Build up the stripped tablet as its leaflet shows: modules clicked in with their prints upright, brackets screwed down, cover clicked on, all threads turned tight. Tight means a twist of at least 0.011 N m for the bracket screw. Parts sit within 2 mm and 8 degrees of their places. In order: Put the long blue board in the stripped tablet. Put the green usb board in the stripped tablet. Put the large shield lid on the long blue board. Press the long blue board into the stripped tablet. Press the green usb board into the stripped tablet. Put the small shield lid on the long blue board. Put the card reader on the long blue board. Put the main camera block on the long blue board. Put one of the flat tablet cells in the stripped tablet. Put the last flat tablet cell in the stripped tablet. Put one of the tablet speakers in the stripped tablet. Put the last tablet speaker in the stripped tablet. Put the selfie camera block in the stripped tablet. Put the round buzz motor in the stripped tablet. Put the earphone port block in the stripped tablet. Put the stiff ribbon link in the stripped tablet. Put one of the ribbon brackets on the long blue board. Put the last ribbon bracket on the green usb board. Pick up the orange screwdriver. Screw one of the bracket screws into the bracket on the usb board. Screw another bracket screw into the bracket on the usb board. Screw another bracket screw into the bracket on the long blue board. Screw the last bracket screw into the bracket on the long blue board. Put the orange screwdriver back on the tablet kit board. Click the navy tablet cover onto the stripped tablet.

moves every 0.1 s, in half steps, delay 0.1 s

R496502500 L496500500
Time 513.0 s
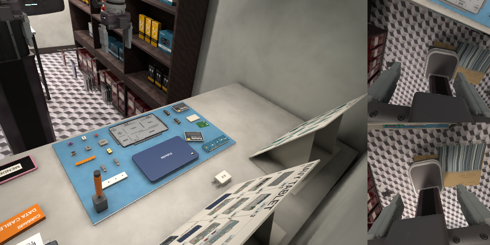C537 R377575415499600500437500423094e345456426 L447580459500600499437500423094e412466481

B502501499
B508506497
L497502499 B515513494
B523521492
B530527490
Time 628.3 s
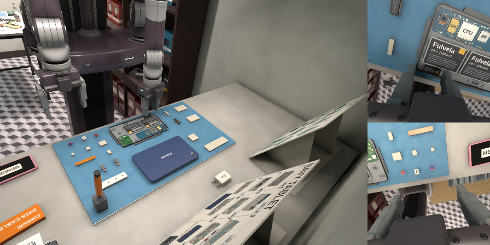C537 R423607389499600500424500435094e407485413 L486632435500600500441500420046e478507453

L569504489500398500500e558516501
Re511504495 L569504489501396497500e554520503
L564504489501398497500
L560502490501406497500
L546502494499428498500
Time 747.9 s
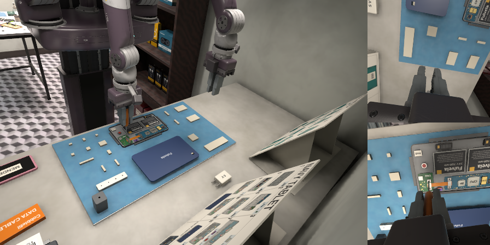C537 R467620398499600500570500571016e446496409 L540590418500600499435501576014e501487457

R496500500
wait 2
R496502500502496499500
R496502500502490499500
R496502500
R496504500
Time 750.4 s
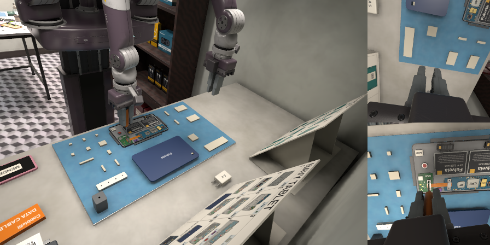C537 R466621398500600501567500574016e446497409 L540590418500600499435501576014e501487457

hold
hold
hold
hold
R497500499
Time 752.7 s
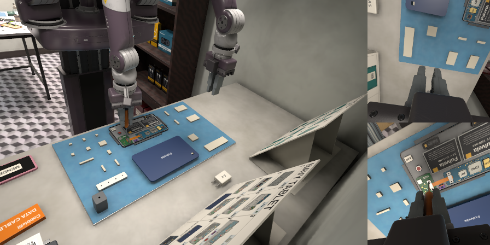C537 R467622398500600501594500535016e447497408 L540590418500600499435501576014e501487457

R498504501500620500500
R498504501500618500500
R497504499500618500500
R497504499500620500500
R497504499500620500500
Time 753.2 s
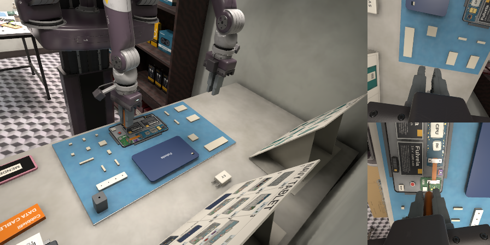C537 R467622398500600500572501431016e447497409 L540590418501600499435501576014e501487457

R496504498500618500500
R496504498500620500500
R494504499500620500500
R494504499500620500500
R494504499500620500500
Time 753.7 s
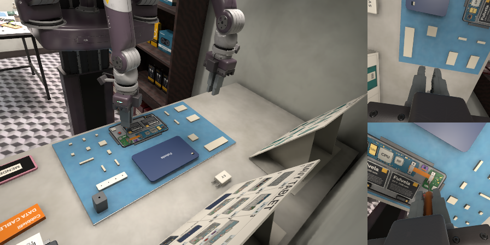C537 R467622398499600500469500405016e447498409 L540590418500600499435501576014e501487457

R494504499500620500500
R494504499500620500500
R494504499500618500500
R493504500500618500500
R493504500500620500500
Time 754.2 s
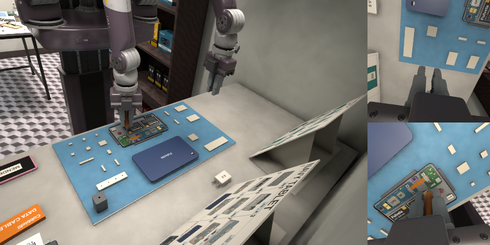C537 R467622397499600500401499487016e447498408 L540590418501600499435501576014e501487457

R493504500500620500500
R493504500500618500500
R493504500500618500500
R494504502500620500500
R494504502500620500500
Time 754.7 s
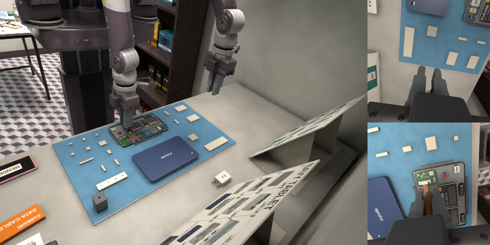C537 R467622397500600501445499584016e447498408 L540590418500600499435501576014e501487457

R494504502500620500500
R494502502500610500500
R494498502500568500500
R496494500501516502500
R497494499500454500500
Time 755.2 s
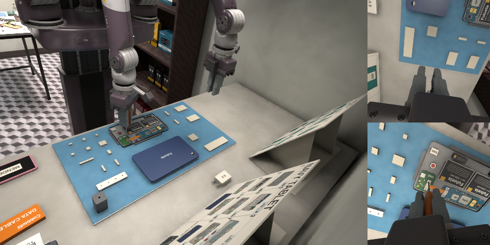C537 R466622398500600500528500596016e446497408 L540591418500600499435501576014e501487457

R497498499500406500500
R496500500500388500500
R497500499500382500500
R497500499500382500500
R499500498500382500500
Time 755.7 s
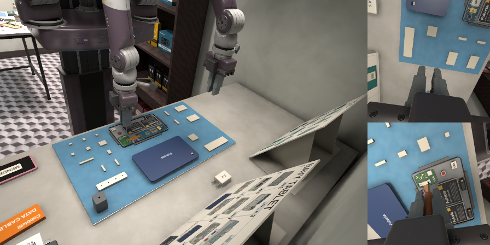C537 R467621397499600500441499580016e446497409 L540590418500600499435501576014e501487457

R498500501502384499500
R498502501500384500500
R497502499500382500500
R498500501500382500500
R497500502500382500500
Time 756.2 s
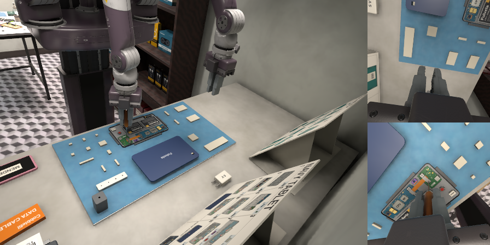C537 R467621397499600500402499482016e447497409 L540590418500600499435501576014e501487457

R497500502500382500500
R497500502500382500500
R497500502500382500500
R497500502500382500500
R497500502500382500500
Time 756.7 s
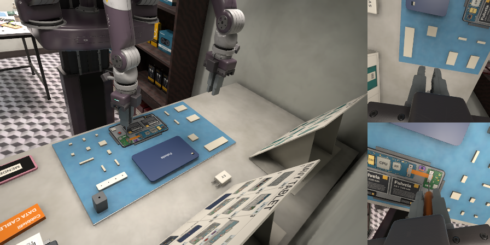C537 R467621398499600500474500404016e447497409 L540590418500600499435501576014e501487457

R496500500500382500500
R496500500500380500500
R494502502500382500500
R494502502499382498500
R494500502499382498500
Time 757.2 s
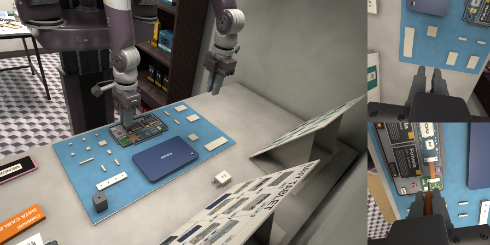C537 R467621398499600500576501434016e447497409 L540590418500600499435501576014e501487457

R496500500500382500500
R496500500500382500500
R496500500500382500500
R494500499500382500500
R496500498500390500500
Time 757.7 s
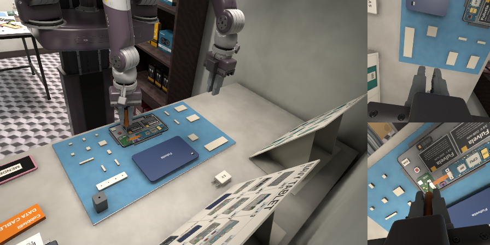C537 R467621398499600500592501540016e446497409 L540590418500600499435501576014e501487457

R497500499499434498500
R496500500501476497500
R496500500502496499500
hold
R498500501500500500500
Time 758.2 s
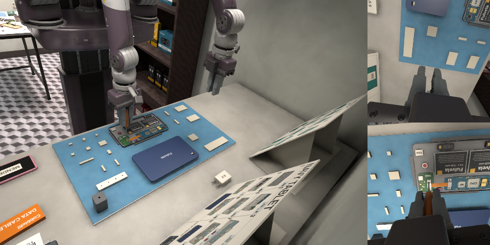C537 R466621398500600501568500574016e446497409 L540590418501600499435501576014e501487457

hold
R496500500
hold
hold
R496506500
R496510500
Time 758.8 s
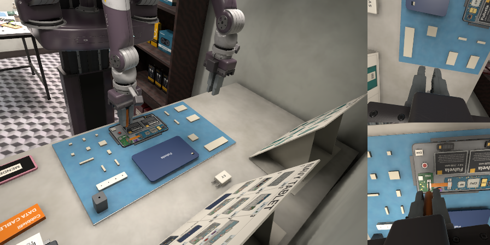C537 R466621398500600501567500574016e446497409 L540590418500600499435501576014e501487457

hold
R497504502500508500500
R497504502500550500500
R498504501500594500500
R498504501502614499500
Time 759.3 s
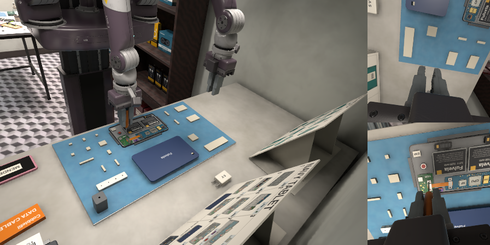C537 R466622398499600500578500562016e447497409 L540590418501600499435501576014e501487457

R497504499499618498500
R497504499499620498500
R498504501500620500500
R497504499500620500500
R497504499502620499500
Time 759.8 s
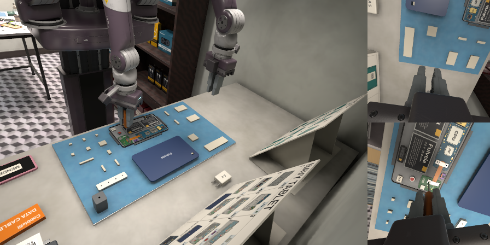C537 R467622398499600500591501458016e447498409 L540590418501600499435501576014e501487457

R496504498502620499500
R496504498500620500500
R496504498500618500500
R497504499500620500500
R496504498500620500500
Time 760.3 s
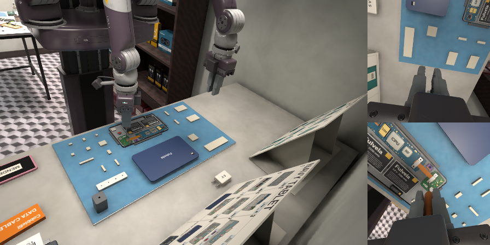C537 R467622398499600501502501400016e447498408 L540590418501600499435501576014e501487457

R494504499500620500500
R494504499500620500500
R494504499500620500500
R494504499500620500500
R493504500500620500500
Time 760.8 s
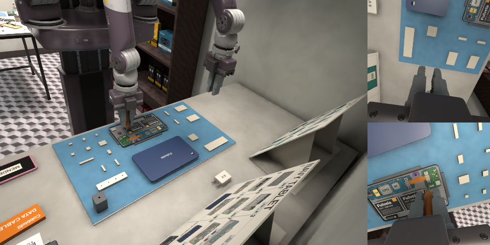C537 R467622397499600501411500455016e447498408 L540590418500600499435501576014e501487457

R493504500500620500500
R493504500498620501500
R493504500498618501500
R493504500500618500500
R494504502500620500500
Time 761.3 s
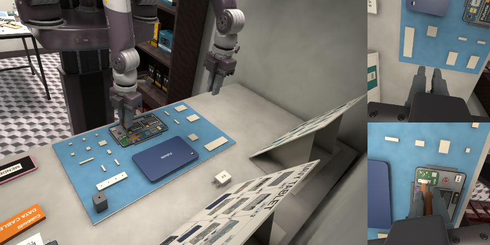C537 R467622397499600500421499561016e447498408 L540590418500600499435501576014e501487457

R494504502500620500500
R494504502500618500500
R494502502500612500500
R494498502500570500500
R496494500500518500500
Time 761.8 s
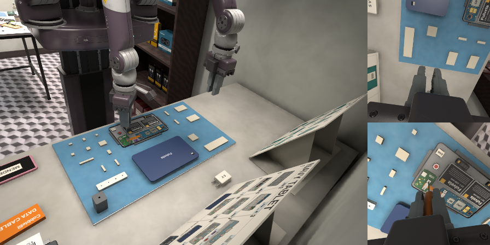C537 R467622398500600501518499598016e447497408 L540590418500600499435501576014e501487457

R497494499500454500500
R497498499500406500500
R497500499500386500500
R497500499500384500500
R497500499500384500500
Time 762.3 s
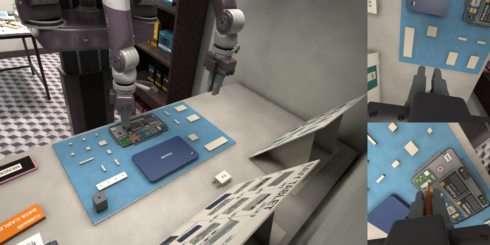C537 R467621397499600500470499596016e446497408 L540590418501600499435501576014e501487457

R497500499500382500500
R497500499500382500500
R498500501500384500500
R498500501500384500500
R498500501500382500500
